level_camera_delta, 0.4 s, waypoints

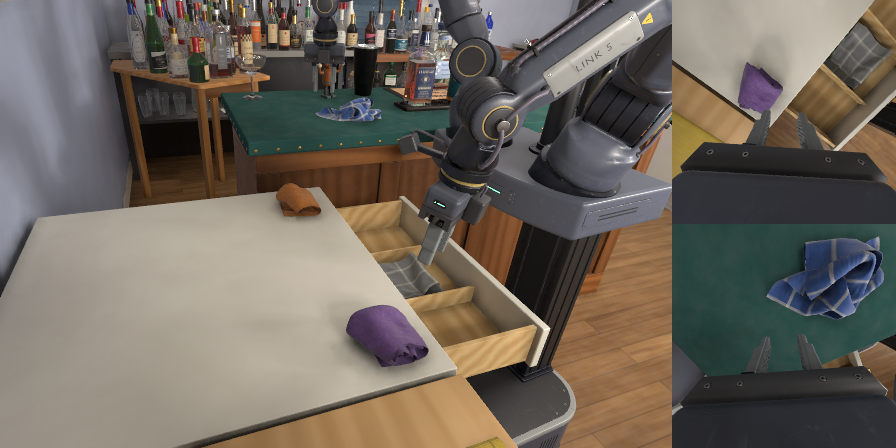R -23 278 1306, 0 100 7, 100 0 -6, 38. L 164 354 562, -14 98 10, 59 0 81, 38. Base. Camera 1301, 2 49 87, 100 -4 0

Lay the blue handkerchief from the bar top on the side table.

R500526548500551500500 L500500500 B500500500
